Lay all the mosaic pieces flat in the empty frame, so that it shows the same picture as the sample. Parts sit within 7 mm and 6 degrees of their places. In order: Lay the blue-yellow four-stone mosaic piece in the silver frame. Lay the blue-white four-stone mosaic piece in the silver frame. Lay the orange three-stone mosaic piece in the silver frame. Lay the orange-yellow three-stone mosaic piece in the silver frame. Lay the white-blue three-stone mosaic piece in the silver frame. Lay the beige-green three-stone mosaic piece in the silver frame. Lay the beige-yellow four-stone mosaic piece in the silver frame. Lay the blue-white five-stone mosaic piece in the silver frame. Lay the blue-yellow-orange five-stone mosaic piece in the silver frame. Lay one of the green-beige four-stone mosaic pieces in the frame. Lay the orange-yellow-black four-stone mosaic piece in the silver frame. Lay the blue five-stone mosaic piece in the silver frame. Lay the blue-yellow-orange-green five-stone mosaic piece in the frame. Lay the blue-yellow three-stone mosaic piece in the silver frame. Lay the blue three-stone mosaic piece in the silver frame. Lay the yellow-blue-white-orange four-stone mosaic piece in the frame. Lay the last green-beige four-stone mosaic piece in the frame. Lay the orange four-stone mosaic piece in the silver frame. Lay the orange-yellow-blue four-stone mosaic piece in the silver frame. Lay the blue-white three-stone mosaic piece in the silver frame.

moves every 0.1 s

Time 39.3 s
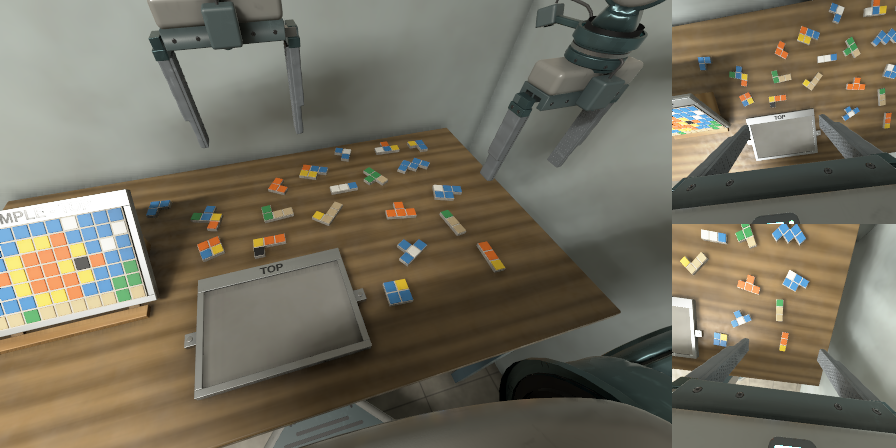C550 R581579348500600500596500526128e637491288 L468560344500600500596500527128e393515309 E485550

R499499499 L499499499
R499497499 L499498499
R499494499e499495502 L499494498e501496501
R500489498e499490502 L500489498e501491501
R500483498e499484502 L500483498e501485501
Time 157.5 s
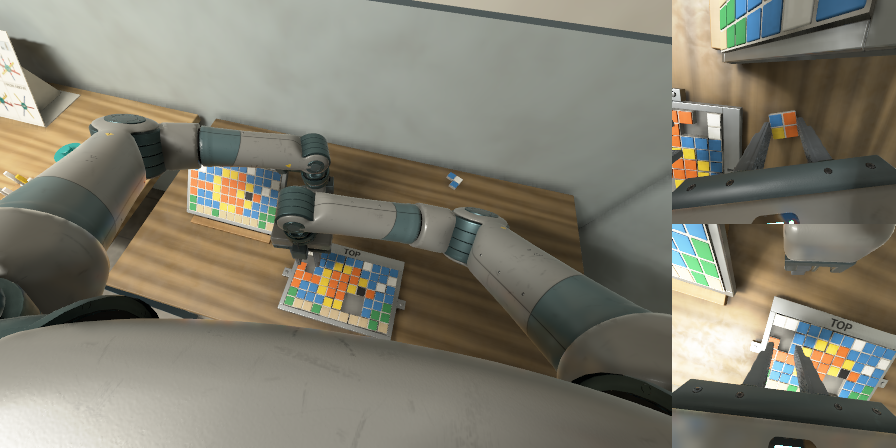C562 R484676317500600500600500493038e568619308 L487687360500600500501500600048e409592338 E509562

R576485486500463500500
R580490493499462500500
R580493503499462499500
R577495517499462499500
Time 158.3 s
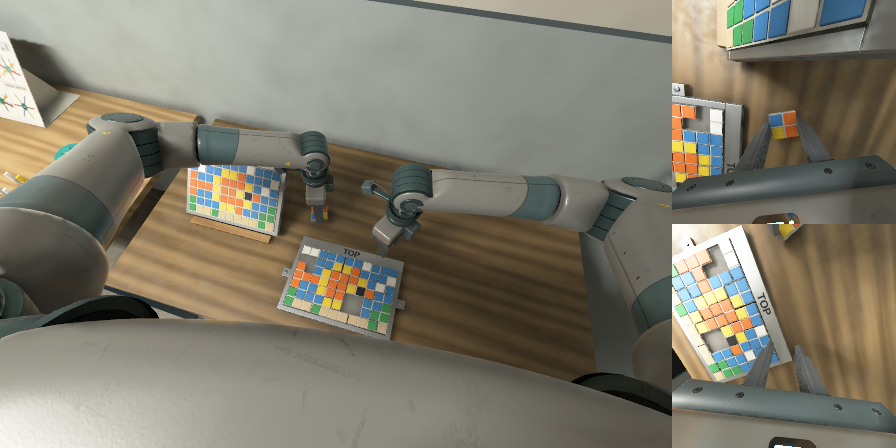C562 R536671327500600500565500576038e618593306 L486684359500600500495500600048e407591338 E509562

R561498551500462500500 L512470463500476500500
R559498554500462500500 L518476446500471500500e507508499
R557499556501462500500 L521485436500468500500
R556499558501462500500 L523492432499467500500
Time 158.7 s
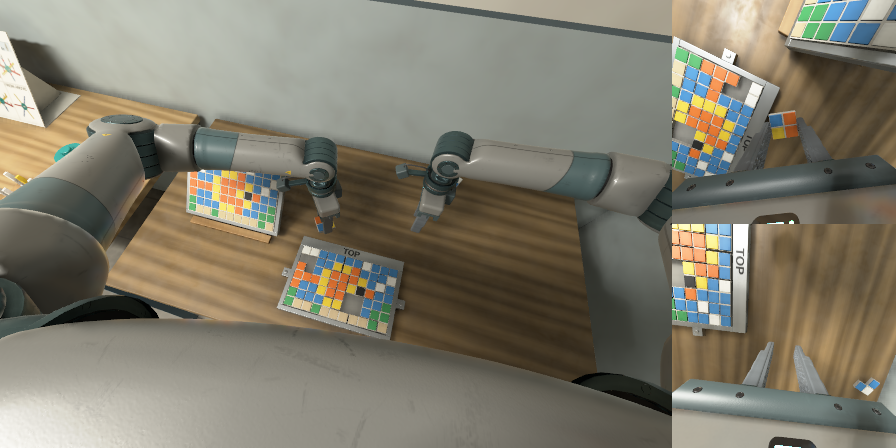C562 R557670347499600499524501597038e628582304 L492675343500600501463499593048e408593338 E509562

R555499559501462500500 L523496431499467500500
R555500559501462499500e498484508 L523498431499467500500
R554502558501462499500e492488511 L523500430499468500500
R552505557501462500500e487493513 L523501431500468500500
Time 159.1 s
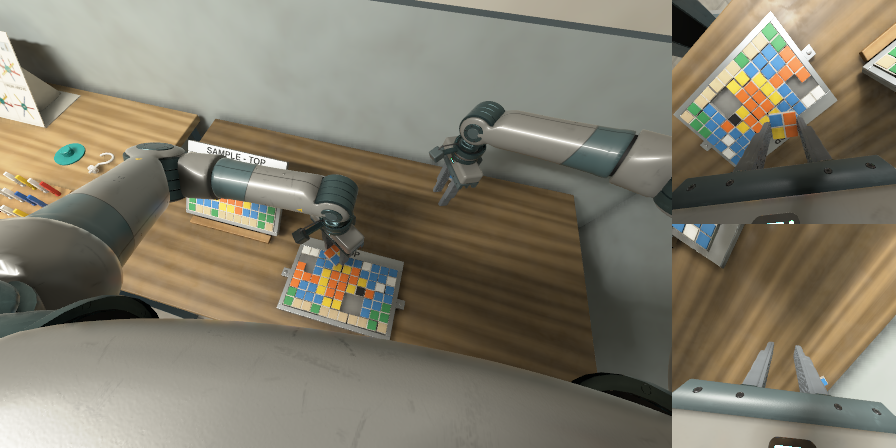C562 R577671368500600499478501598038e628576306 L500675319500600500430500571048e417606333 E509562

R551509555501463500500 L522503433500468500500
R544519548502465500500 L520508440500470500500e534532480
R535529538502467499500 L517514448499472500500e530521487
R521532523501474499500 L511517463499478500500e522508496
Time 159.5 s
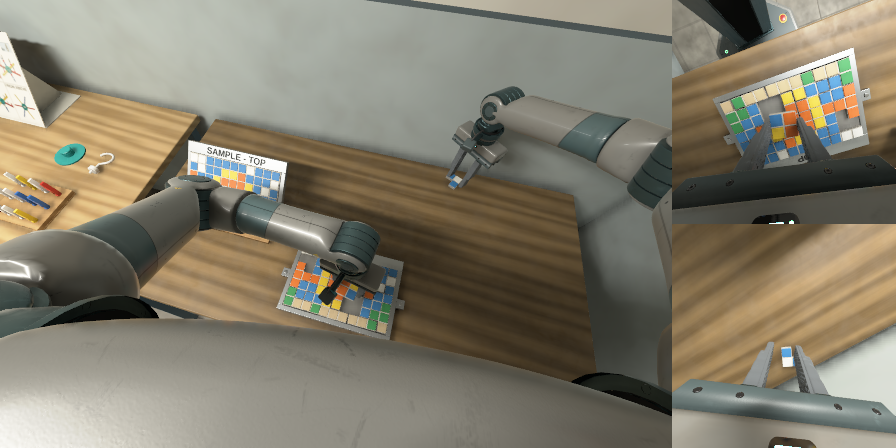C562 R593677386499600499439500579038e621578312 L508677297499600500409499541048e429619325 E509562

R509528511501482499500 L506518478499484500500e511506496
R501517503501490499500 L501512491
R499501499497499501500 L498494503500504500500e497498501
R499500500 Le497496503
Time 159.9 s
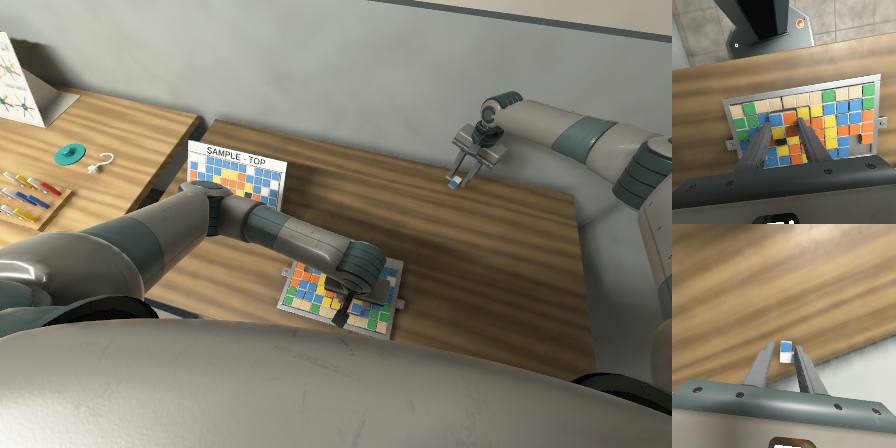C561 R595680389500600501433499574038e619579313 L509682292499600500404499529048e432620324 E509562

R499499500499500500500
R499499498
hold
R499501498499499500500 L500500498500499500500
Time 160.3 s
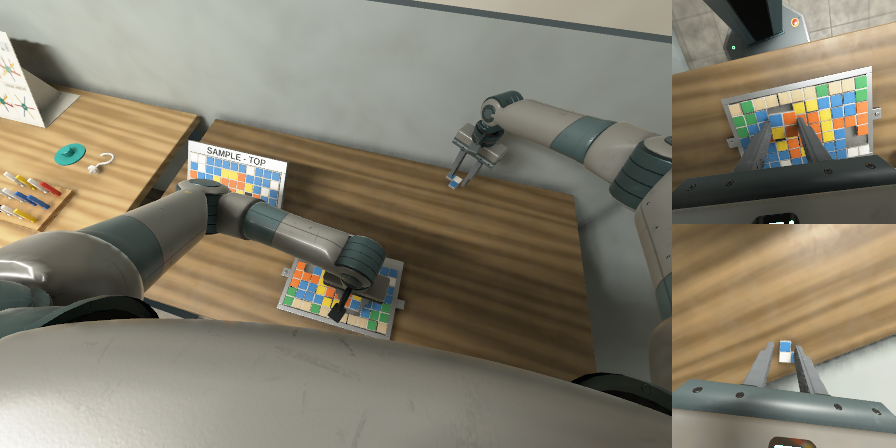C562 R596680389499600500433500574038e618580313 L509679293499600500406499533048e432620325 E509562

R499505499500496500500 L500502495500497500500
R499509500500494500500 L499505494500496500500
R499510500500493500500 L499507495500495500500
R498508500499495500500 L499508497
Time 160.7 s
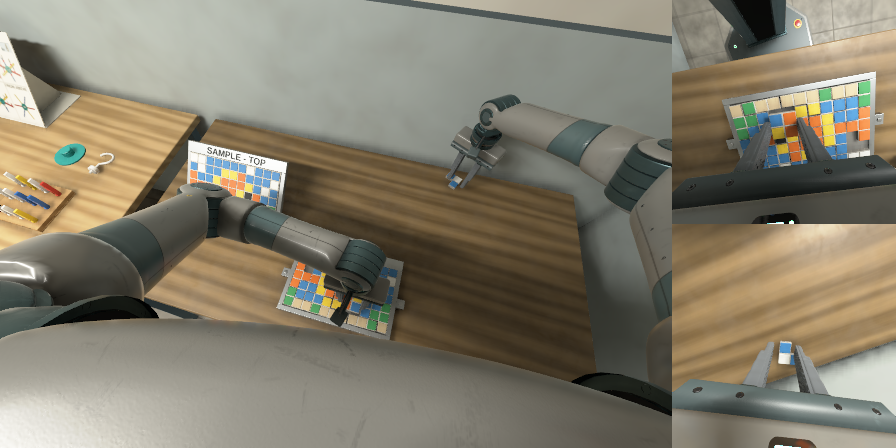C561 R596683389500600501429499570038e618581313 L509681292499600500404499529048e432622323 E509562

R499505499
R499502498 L499502500501499499500
hold
hold
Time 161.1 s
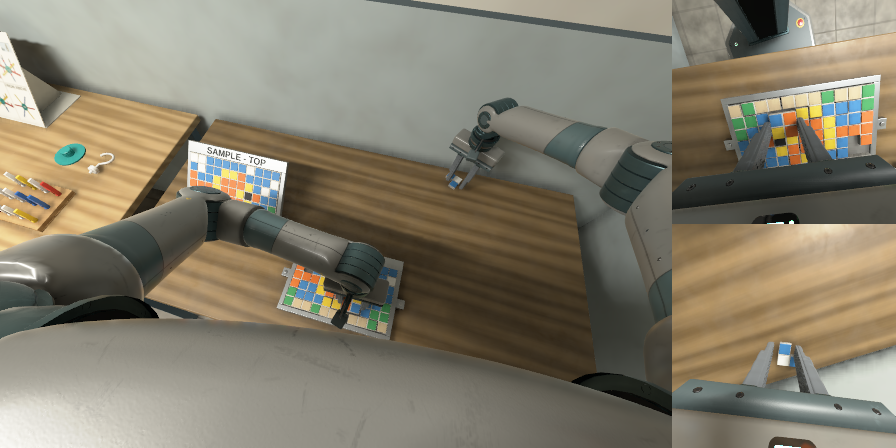C561 R596684389500600501427499568038e617582313 L509683292499600500404499527048e431622322 E509562

L499499500500500500500
L499499499
hold
R498498499
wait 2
R497501500498499500500 L500500499
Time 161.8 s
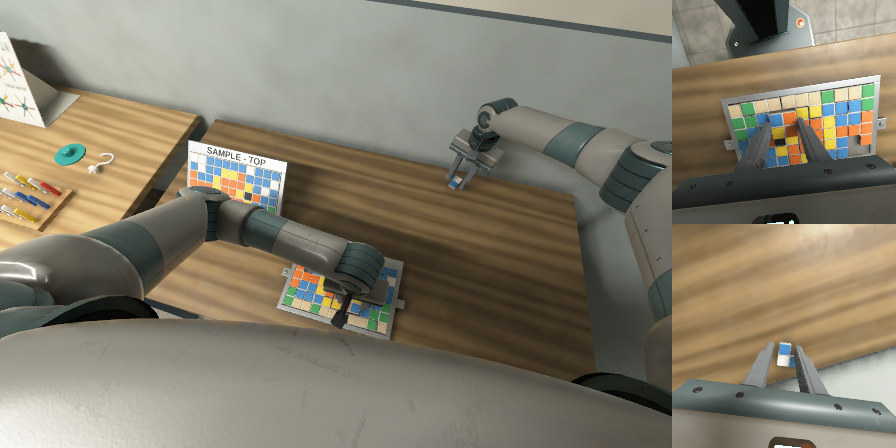C561 R595685389500600501427499568038e617582313 L509683292499600500404499527048e431622322 E509562

R497505501498498500500 L501501498
R497509501 L500504498
R498512500 L500506499
R499511500 L499507501
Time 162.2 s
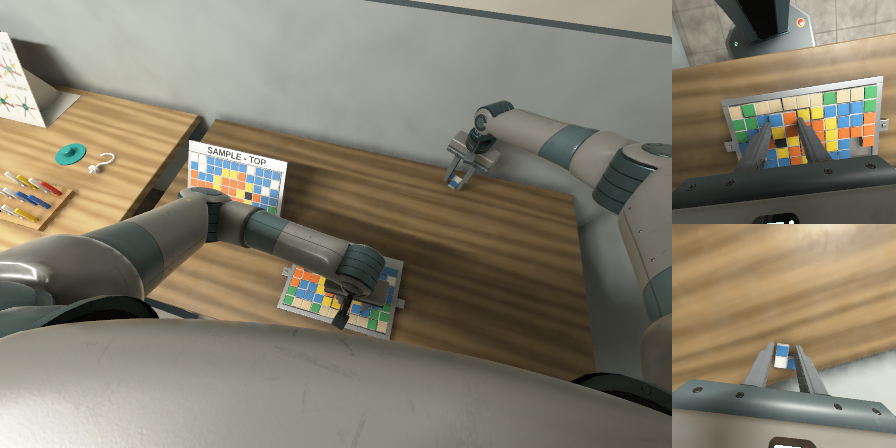C561 R595687390500600502426499567038e615584314 L510684292499600500404499527048e431623322 E509562

R499507499 L499506500
R499499499499500500500 L500497499
R500499498499500500500
hold
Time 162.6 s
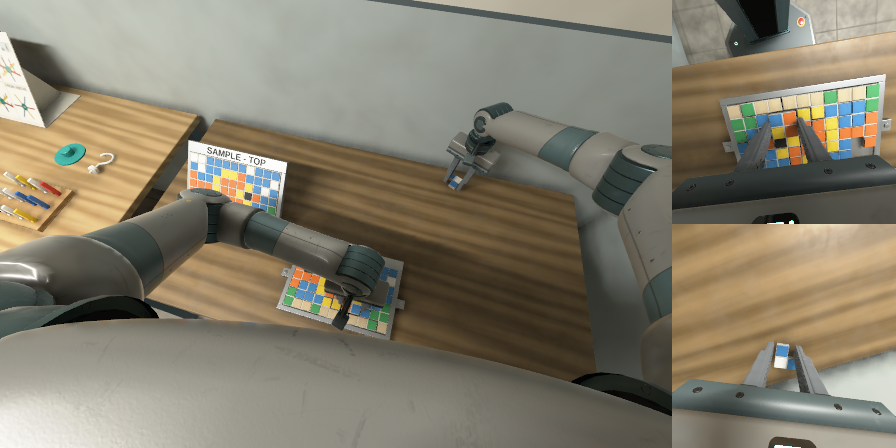C562 R595688390500600503426498568038e615584313 L510684292500600500404499527048e431623321 E509562

hold
hold
R497494496 L498499498
R495489493500502500500
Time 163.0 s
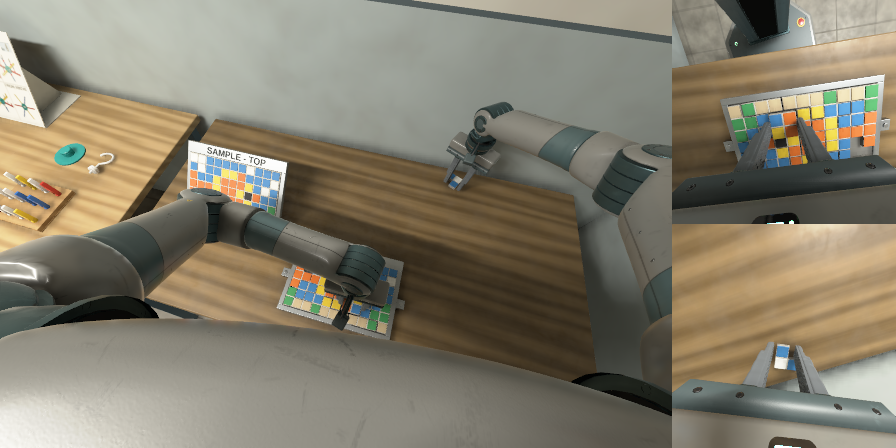C562 R594687389500600502426499568038e615584313 L510684291499600500404499527048e431623321 E509562

R494485489500511500500 L498500498
R493484486500522500500 L498501498
R493486486500536500500 L499503499
R494488486500546500500 L499503499
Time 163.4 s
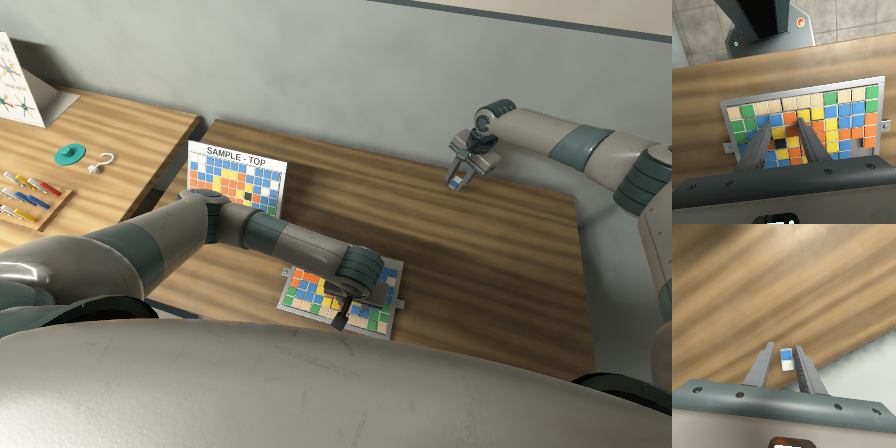C561 R592682385501600502450498587038e620581310 L509685291499600500404499527048e431623321 E509562

R494490487500552500500e506497497
R495491487499553500500e505497497 L499501499500500500510
R495490488499554500500e504498497 L499500499500500500507
R497490489500554500500e505499496 L499499499
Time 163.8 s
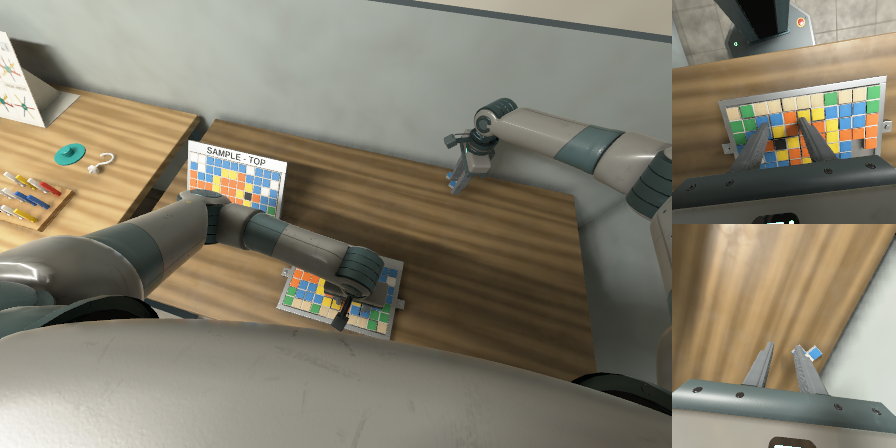C562 R591679381502600501514499599038e624580308 L509685291499600500404499527055e431624321 E509562

R500490493500554500500 L499494499
R503491498500554500500 L499488500
R504493504500554500500 L497481501e503486514
R505497508499554500500 L493475504500500500505e501477522
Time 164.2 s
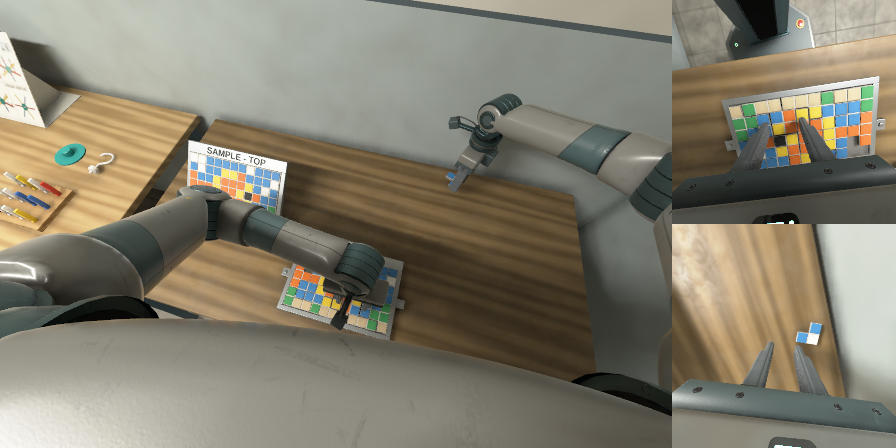C561 R592676381502600500572498569038e625580307 L509681292499600500404499527055e431622323 E509562

R504500511499554500500 L479468512e485470526
R504502512500553500500 L464463521e464466524
R503503511500553499500 L450462530e445463519
R502504511500553499500 L443463534e435459513
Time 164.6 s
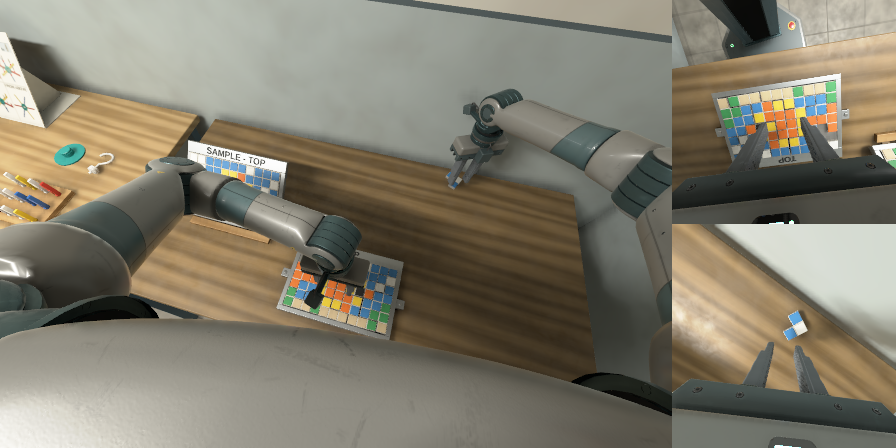C562 R594678385501600498599499510038e621583309 L496668299500600500404500527060e421611330 E509562

R502505510500554499500 L441466535e429456508
R503507509501553499500 L440468535500500500500e427454501
R502510507501549500500 L439470534e425453493
R501512504501542500500 L437471533e425452484
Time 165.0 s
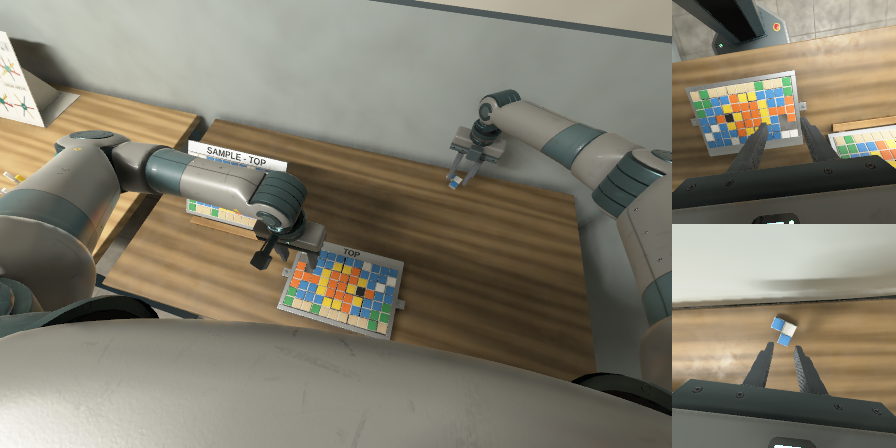C562 R595680388500600497589498455038e616586311 L478658311500600500404500527060e396595331 E509562

R500510502501529500500 L434474529e425452475
R499509500500516500500 L431478526e426454465
R500505499 L428484520e428457455
R500502499500502500500 L427489515e433461447
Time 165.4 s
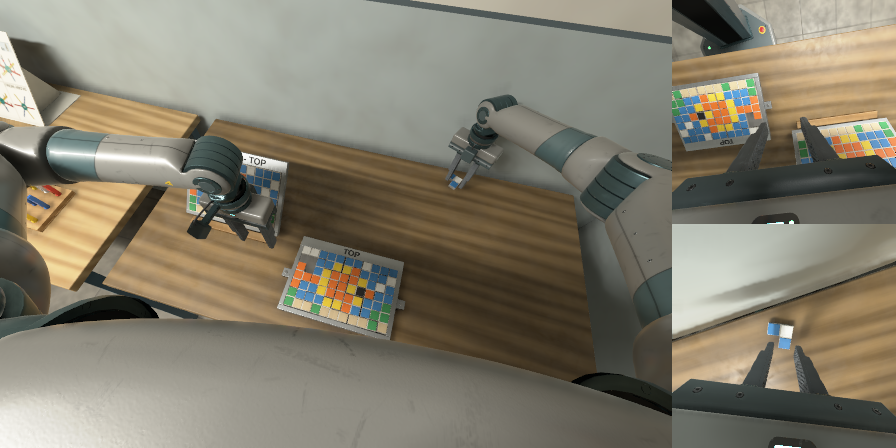C562 R595684389499600497574499433038e614588312 L450650321500600500404500527060e369579319 E509562

L429494509e441464444
R500499498 L436496505e451468446
L451498502
L467499501
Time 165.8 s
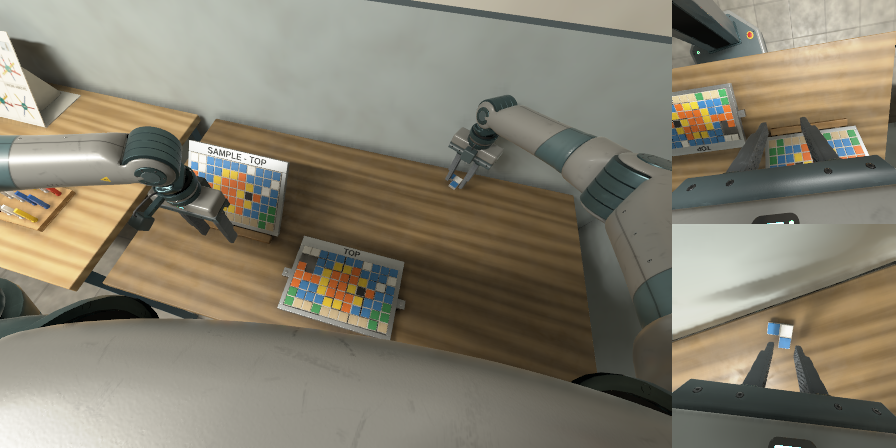C561 R595684389500600498574499432038e614588312 L431649323501600500404501527060e350566300 E509562

L483499501
L493499500
hold
hold
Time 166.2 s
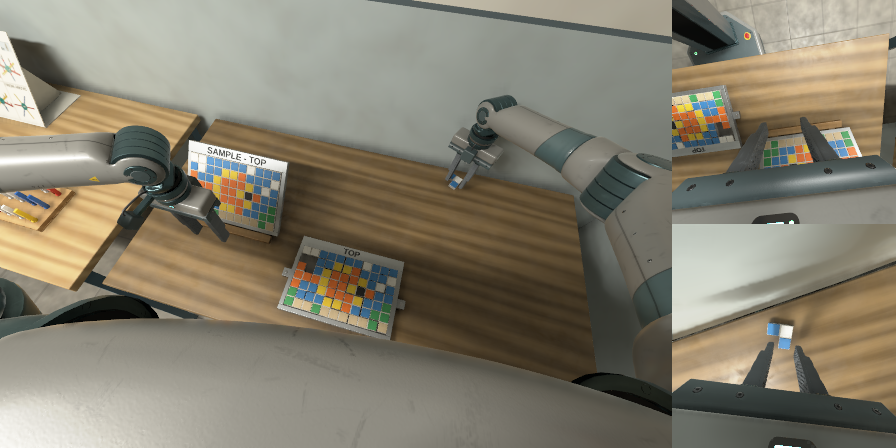C562 R595684389500600498574499432038e614588312 L426649324500600500404500527060e347564296 E509562

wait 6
R501499499
hold
hold
hold
R501502499501500500500
R502506499502500500500
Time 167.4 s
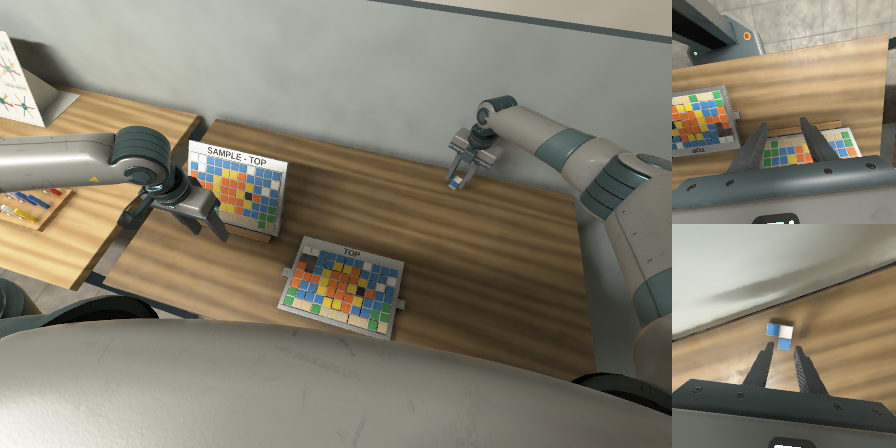C562 R596685389500600498574499433038e614588312 L426649324500600500404500527060e347564296 E509562

R502510499502500499500
R501511499502500499500
R500510499
R500507498
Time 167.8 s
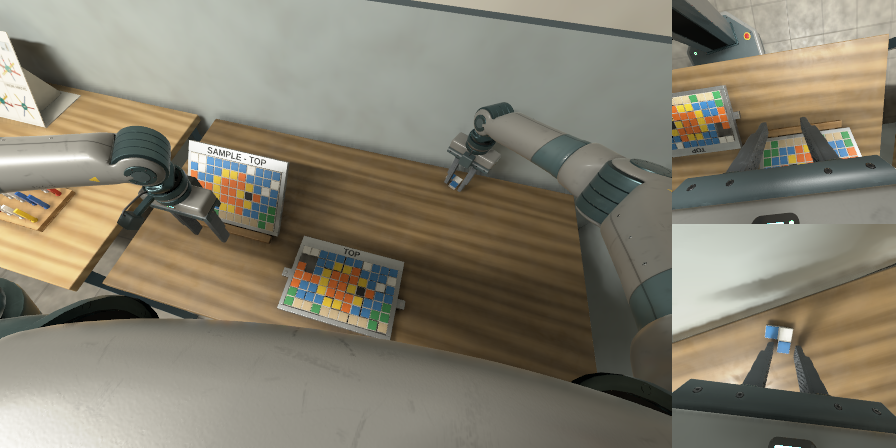C562 R596688390501600500574499432038e613590311 L426649324500600500404500527060e347564296 E509562

R500504499
R501501499501500500462
hold
hold
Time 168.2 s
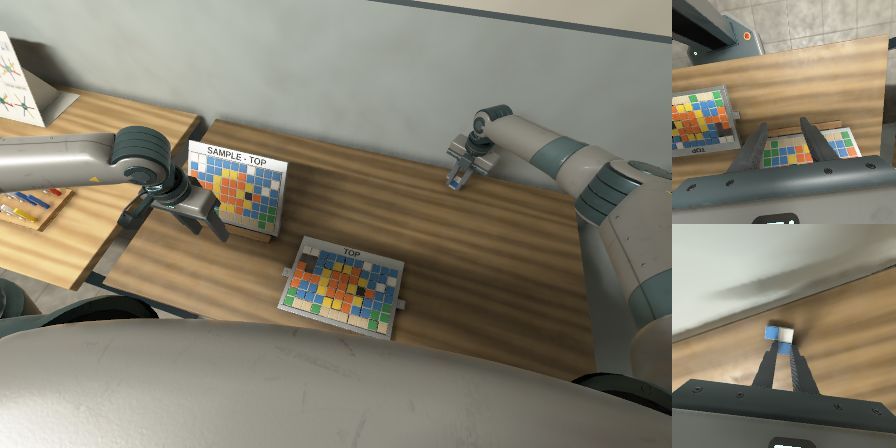C562 R596690390501600501574500433023e613591311 L426649324500600500404500527060e347564296 E509562

hold
R500498498
R500494498
R500487498
R499479498500499501500
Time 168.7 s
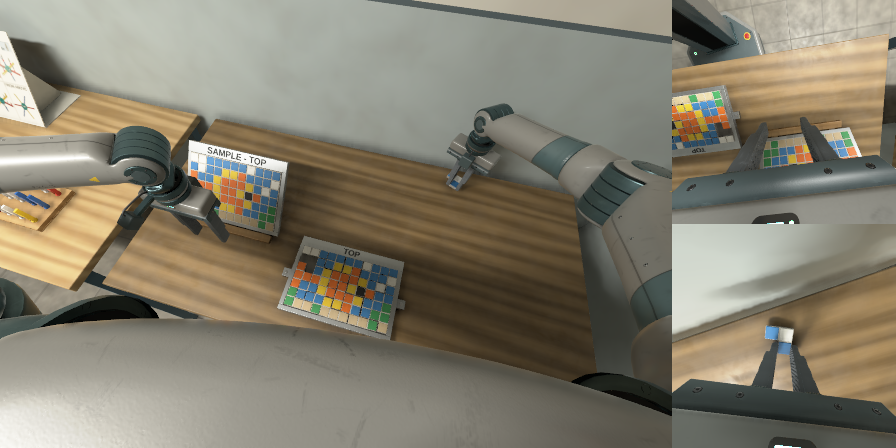C562 R596688389501600501574500433022e614590311 L426649324500600500404500527060e347564296 E509562

R495473496500498501500
R479470485499496501500e514485497
R460470473499494500500e516486495
R445476463499493500500e512492495
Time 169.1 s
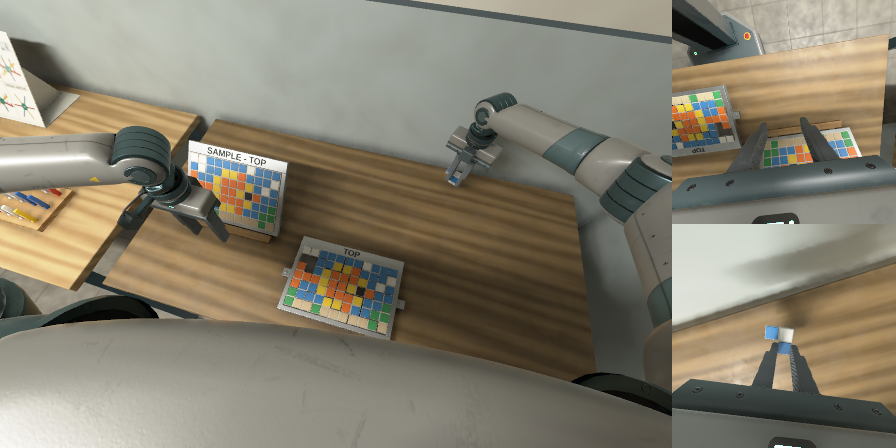C562 R589678385500600501577500436022e620585309 L426649324500600500404500527060e347564296 E509562

R436484457499493500500e506499495
R433489455500493500500e498503500
R431492454499493501500
R432493454499493501500
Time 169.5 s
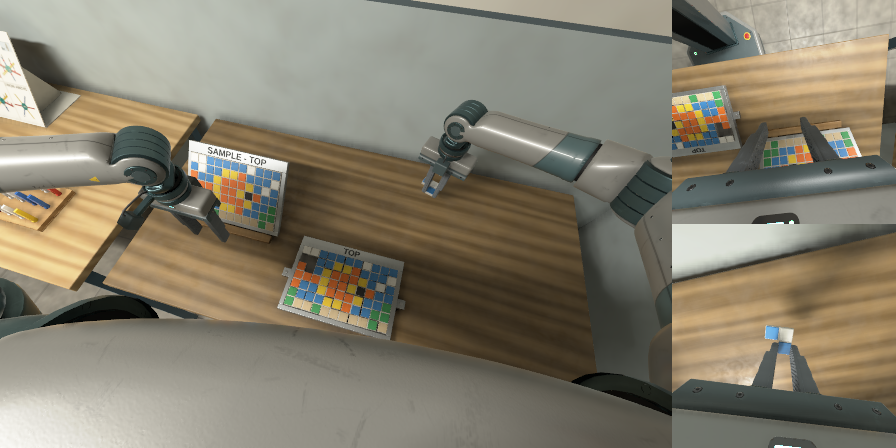C561 R567674370501600501582500443022e622585308 L426649324500600500404500527060e347564296 E509562

R432494455499493501500
R432495454499493500500
R431496454500492500500e471512514
R432496455500492500500e466512516
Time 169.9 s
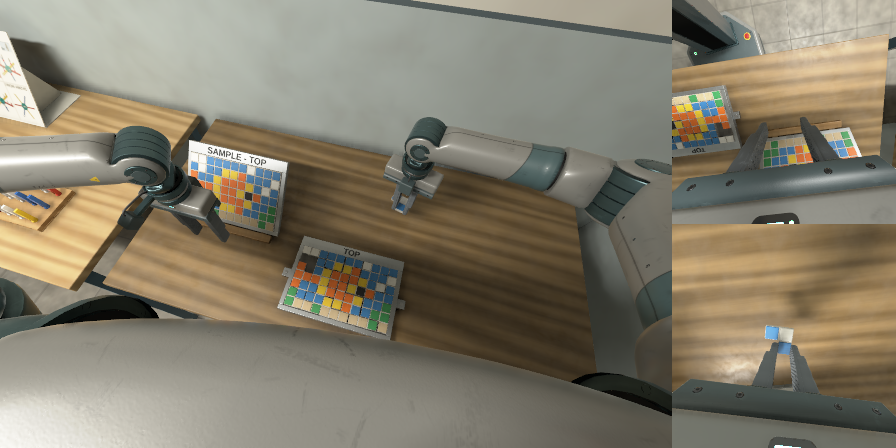C561 R542672354501600501587500450022e614590311 L426649324500600500404500527060e347564296 E509562

R433496455500493501500e462513516
R433496455499493501500e457515515 L501499499
R433497455499493501500e452516514
R433498455500493500500e447517513
